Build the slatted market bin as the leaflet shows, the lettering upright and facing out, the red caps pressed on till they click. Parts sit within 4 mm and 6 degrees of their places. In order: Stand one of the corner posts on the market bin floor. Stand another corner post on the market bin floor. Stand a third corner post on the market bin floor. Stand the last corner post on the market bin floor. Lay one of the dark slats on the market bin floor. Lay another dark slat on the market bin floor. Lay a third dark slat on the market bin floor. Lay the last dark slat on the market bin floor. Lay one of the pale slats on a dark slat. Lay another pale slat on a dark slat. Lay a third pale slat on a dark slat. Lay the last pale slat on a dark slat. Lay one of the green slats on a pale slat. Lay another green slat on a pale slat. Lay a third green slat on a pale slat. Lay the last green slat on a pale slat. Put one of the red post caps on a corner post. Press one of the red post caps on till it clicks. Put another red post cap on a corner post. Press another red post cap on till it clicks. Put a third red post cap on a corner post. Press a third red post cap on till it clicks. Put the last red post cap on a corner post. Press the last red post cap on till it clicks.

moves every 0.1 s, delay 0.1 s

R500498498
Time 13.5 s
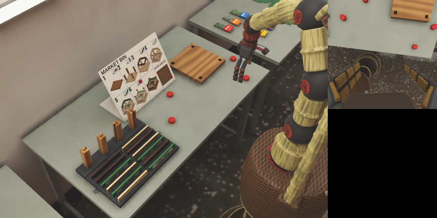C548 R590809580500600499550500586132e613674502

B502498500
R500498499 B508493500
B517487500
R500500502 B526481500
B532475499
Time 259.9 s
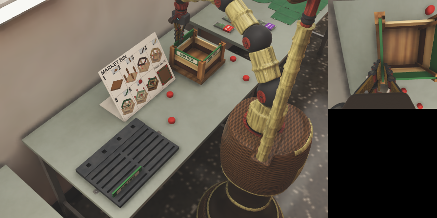C548 R516835675500600499577500437007e561716593

R500510498
R500506498500500499513
hold
hold
R501499498
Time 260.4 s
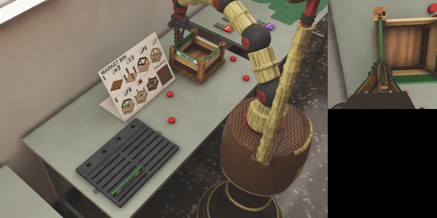C548 R516838675501600499578499437008e561718594

hold
hold
R500497499
hold
hold
hold
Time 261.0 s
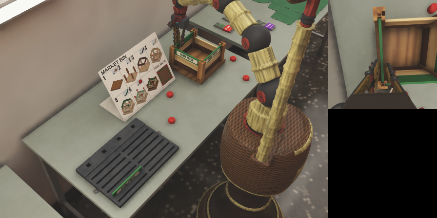C548 R516838675501600499578499437020e560718594

R501487498
R500475498
R499464495
R498464488500500500504
R493469474
R488477459
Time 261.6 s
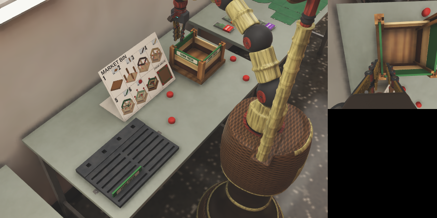C548 R514824670500600500578499437020e562709587

R484486448
R483492445
R483499444
R483501445
R483503444
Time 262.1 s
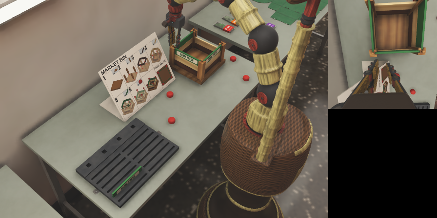C548 R507821646501600500577499437024e560697571

R483503444
R484504444
R483504444
R483504444
R483503444
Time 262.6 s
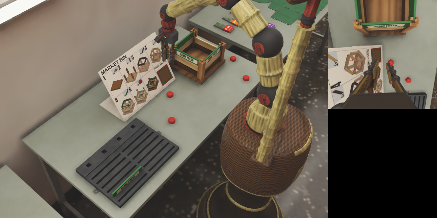C548 R498823618501600500577499437024e558691557

R484503445
R483503445499500501500
R483504445
R484504444
R483504445
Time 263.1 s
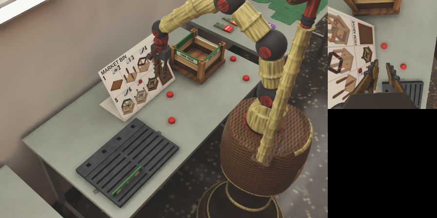C548 R489826589501600500578499437024e555687544

R484504445
R484504445
R484504445499501501500
R484504446
R483503446
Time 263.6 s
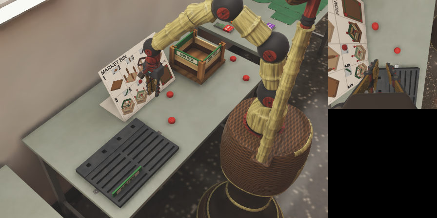C548 R480829561501600500577500436024e551687532

R483503446
R483504446
R484504446
R484504446
R483503445
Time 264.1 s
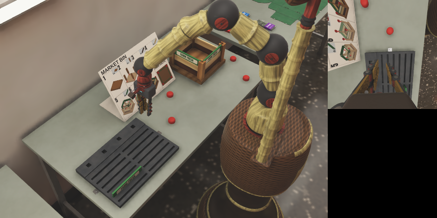C548 R471832533501600500577500436024e545689520

R483503445
R483503446
R483503446
R484504446
R483503445
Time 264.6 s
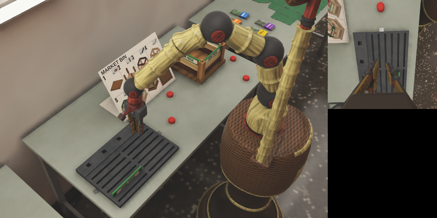C548 R462835501501600501577500436024e539693507

R484504446
R484504446
R484506446
R483507447
R485511451
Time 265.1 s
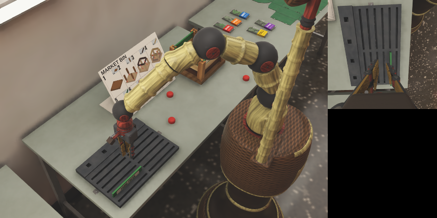C548 R454838476501600501577500436024e531701493

R487513456
R490517463
R492520471
R495521482
R498519492499501501500
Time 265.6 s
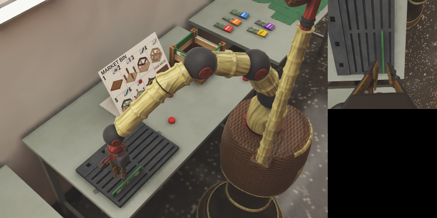C548 R447848456501600501577500436024e524712483

R500513499
R502508501
R501503501
hold
hold
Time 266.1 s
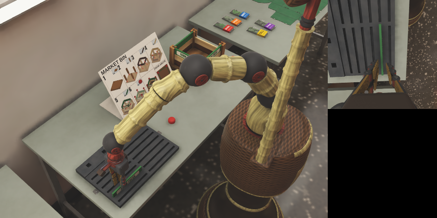C548 R447853455500600500576500436024e523715482

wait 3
R502498502
hold
R502497502
R502497501
hold
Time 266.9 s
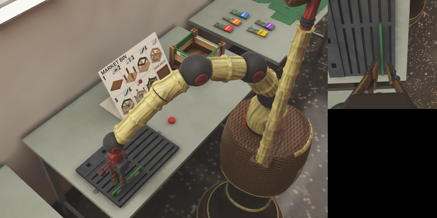C548 R447853456500600500576500436024e523714483

R502499500
R502507501
R502516502501500499500
R502521502
R501519500500500500500
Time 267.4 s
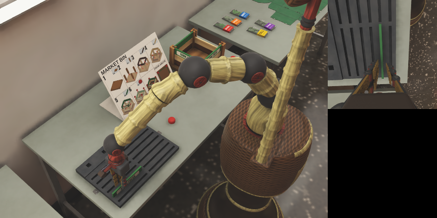C548 R448859456501600501576499436024e521718482

R501511500
R502503501
hold
R502498500500500500476
R501498500
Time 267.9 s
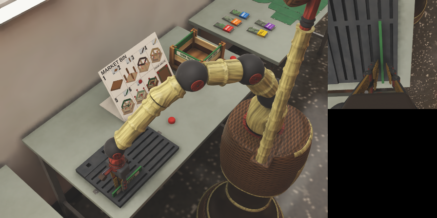C548 R448862456501600500576499436024e520720482

hold
hold
hold
hold
hold
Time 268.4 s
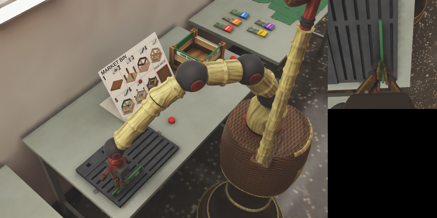C548 R448862456501600500576499436008e520720482

hold
hold
R501489500
R501478500
R501469500
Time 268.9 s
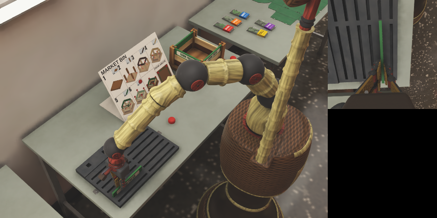C548 R447857456501600500576500436007e521718482

R503467502
R507465510500498500500
R512464521500496500500
R519468534500493500500
R524474544500491499500
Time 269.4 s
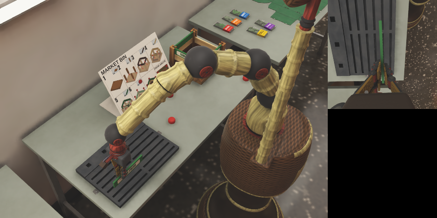C548 R451842464500600500580500440007e529704488

R527481550500490499500
R528485551500490499500
R529489551501490499500
R528490551501489499500
R528491552501489499500
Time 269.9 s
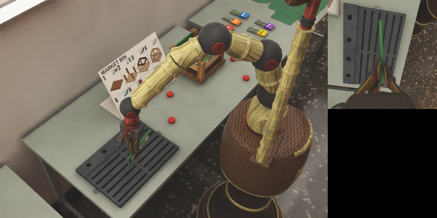C548 R466835492501600499590499457007e540693502

R528491552501489500500
R529491552501490500500
R529491552501490499500
R528491552500489499500
R528491553500489499500
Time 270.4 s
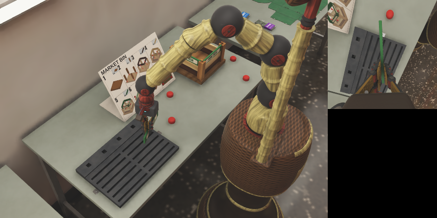C548 R479831516501600499596499473007e551686514

R528492553501490499500
R528492552501490499500
R529491552501489499500
R529491552501489500500
R529491552501490500500
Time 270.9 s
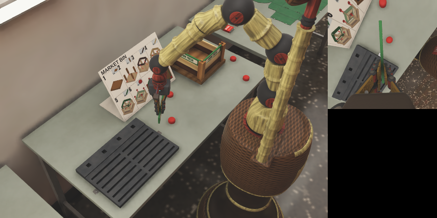C548 R493828542501600498600499491007e561681524

R529492552501490499500
R528491553501489499500
R528491553501489499500
R528491553501489499500
R529492553501490499500
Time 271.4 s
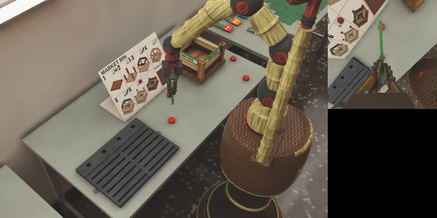C548 R508824571502600498599498512007e569679533

R529491553501490499500
R528491553500489499500
R528491553500489500500
R528492553501490500500
R528492553501490499500
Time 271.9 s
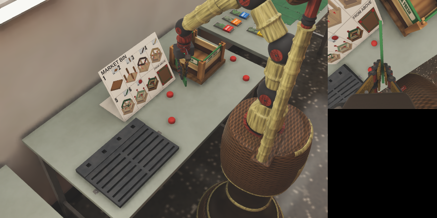C548 R521820595502600497596499528007e574679543

R528491553501489499500
R528491552501489499500
R528491552501490499500
R528491552501490499500
R528491552500489500500
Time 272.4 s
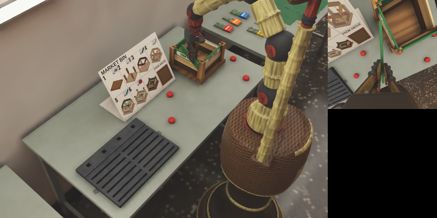C548 R536816625503600497588499547007e578681555

R528491552500489500500
R528491552501490499500
R527491552501490499500
R527491551501489500500
R527492550501489500500
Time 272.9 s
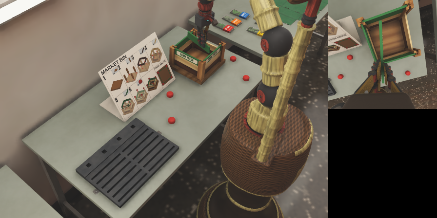C548 R550812652503600497577500563007e582687569

R528493550501490500500
R527496549501490499500
R526500547500490499500
R522506541500491500500
R519512534501493500500
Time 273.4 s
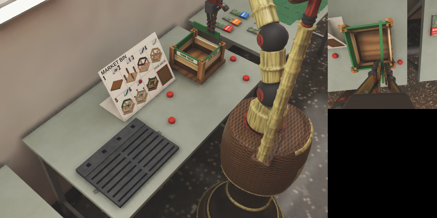C548 R563814676503600496566501575007e585697585

R512516522502495500500
R507517511
R502514503501499500500
R500509499
R500504498
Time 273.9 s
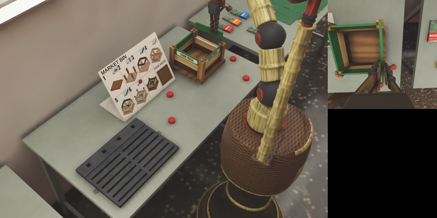C548 R565821681503600497563500578007e586703592

hold
hold
hold
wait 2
R499498497
hold
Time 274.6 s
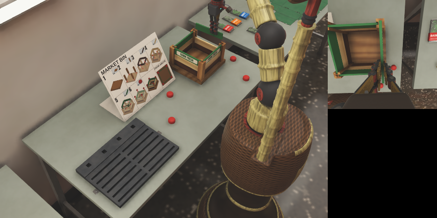C548 R565822681503600497563500578007e586703592

R499498497
hold
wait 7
R500500499
R500502500
R500503500
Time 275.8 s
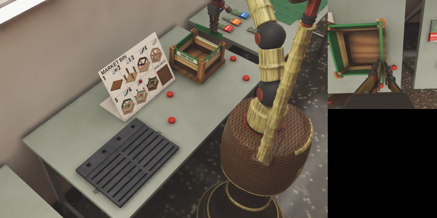C548 R565822680503600497563500578007e586703592

R500504499
R501504498
R501505498
R501504498
R500504498
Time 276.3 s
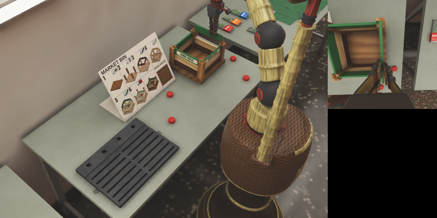C548 R565825681503600497563500578007e585705593

R499502499
R499502500
R500502500
R500504499
R500504498
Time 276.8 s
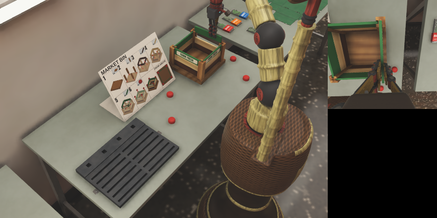C548 R564828681503600497563500578007e585706594

R501503498
R501501498
hold
hold
hold
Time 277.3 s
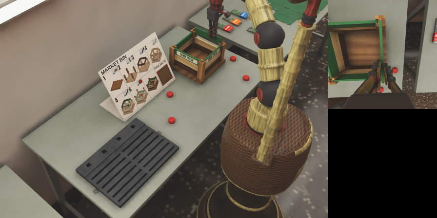C548 R564830681503600497563500578007e585707594

R501505498502500502500
R502513498503500503500
R502516497
R501513498
R500509498501500501500
R500506499501500501513
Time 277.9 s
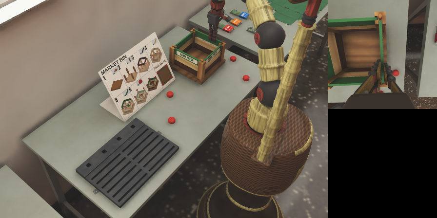C548 R565836681501600500563500578007e586709595

R501502499
R501500498500500500500
hold
hold
hold
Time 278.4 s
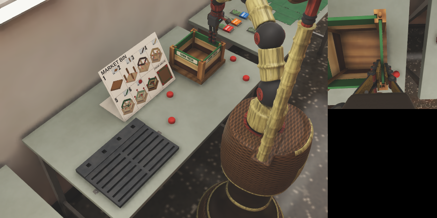C548 R565838681500600500563500578020e586709595

hold
hold
R501486498
R501474498
R500463499
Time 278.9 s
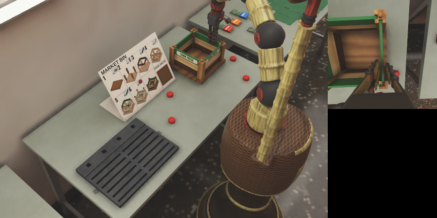C548 R565834681500600500563500578020e586707594

R502461498500499500540
R508462498500495500540
R518468499500490500540
R533484498499483500540
R544499497499476500540
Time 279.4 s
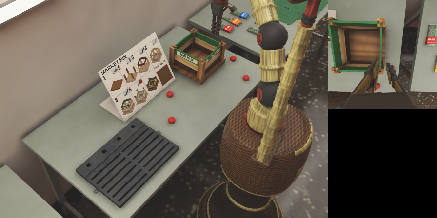C548 R572818681500600501552500586030e591699589

R551514496500472499500
R550520497500472499500
R545524497500475499500
R537527498500479500500
R527532498501484500500
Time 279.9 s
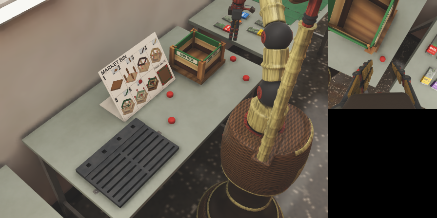C548 R595829680500600500509500600063e601702592

R517534498501490499500
R509535498500495499500
R503536498
R500538498
R500535499
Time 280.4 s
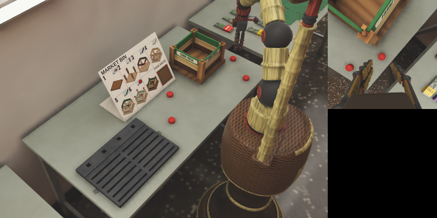C548 R600850680500600499499501600063e603712599

R500528499
R500520498
R500513498
R500507499
R500502499
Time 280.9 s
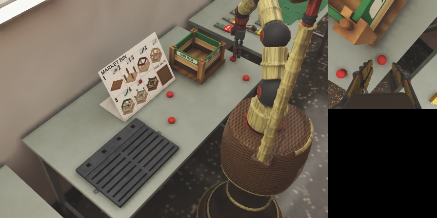C548 R600860680500600500499500600063e603718602

hold
hold
hold
R497504497
R494510496
R494514496
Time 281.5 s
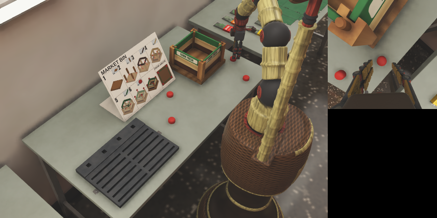C548 R598863679500600499500501600063e602720603

R498513499501500500500
R500512499
R501510499
hold
hold
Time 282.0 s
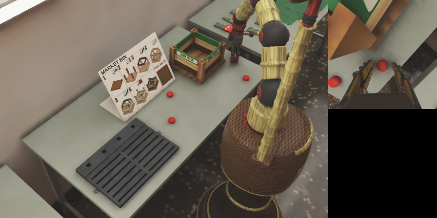C548 R598868679500600500500500600063e602724605

hold
R500498498500500500461
hold
hold
hold
hold
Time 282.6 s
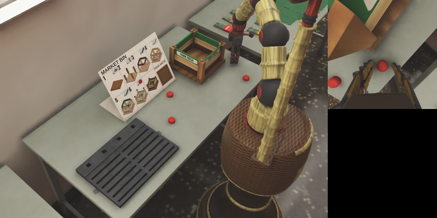C548 R598868679500600500500500600054e601724605

hold
hold
hold
hold
hold
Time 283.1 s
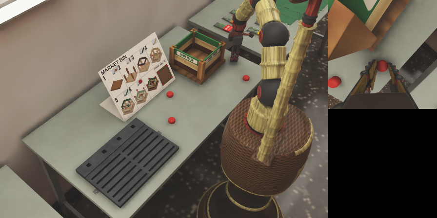C548 R598868679500600500500500600036e601724605

hold
hold
R501492499
R501481499
R501465499
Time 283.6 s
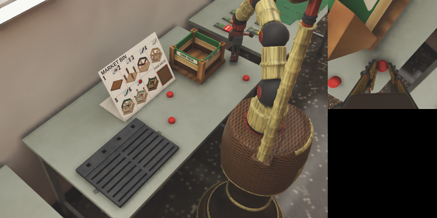C548 R598866679500600500500500600036e602722604

R500452498
R500444498
R500441498
R496442497499501500500
R489443495499504500500
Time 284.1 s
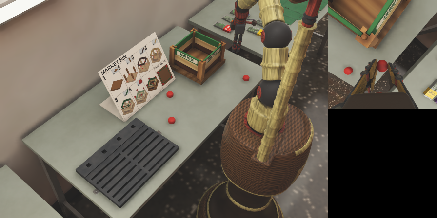C548 R597839678500600501500499600036e602706594

R480446492500507500500
R471450488500510500500
R467456486499511500500
R467460487499511500500
R472471488499509501500
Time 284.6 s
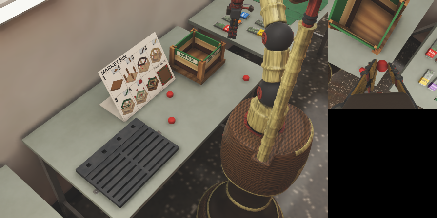C548 R585817674501600501514499599036e596693583

R478487490499508501500
R486505494
R493522497500503500500
R498529498
R500526498
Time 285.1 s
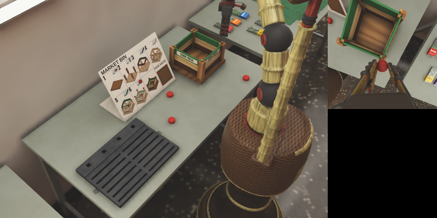C548 R577820671501600499525500597036e593695583

R500517498
R501511498
R501505498
hold
R500498499
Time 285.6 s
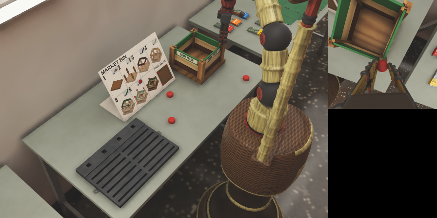C548 R577826671500600500525500597036e593697585

R500498499
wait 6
R500500499
R500502499
R500504499
R500504499
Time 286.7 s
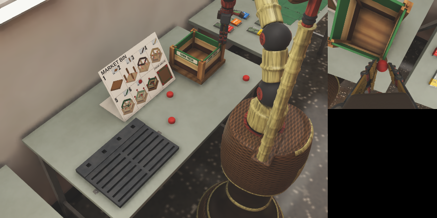C548 R577828671500600500525500597036e592698586

R501503499
R501503499
R501503499
R500503498
R500501498
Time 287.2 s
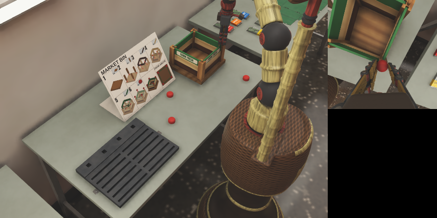C548 R577830671500600500525500597036e592699587

hold
hold
R501498499500500500510
hold
hold
hold
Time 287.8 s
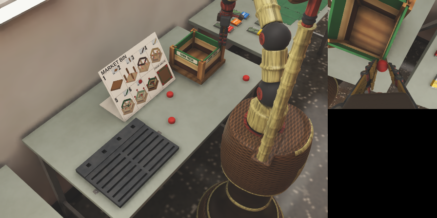C548 R577831671500600500525500597036e592699587

hold
hold
hold
hold
hold
hold
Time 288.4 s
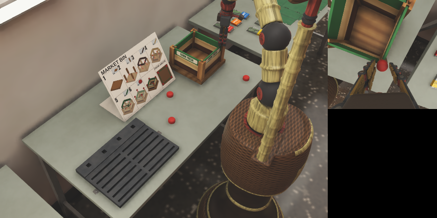C548 R577831671500600500525500597046e592699587

R500497498
R500492498
R500486498
R501483498
R501485498
R501491498
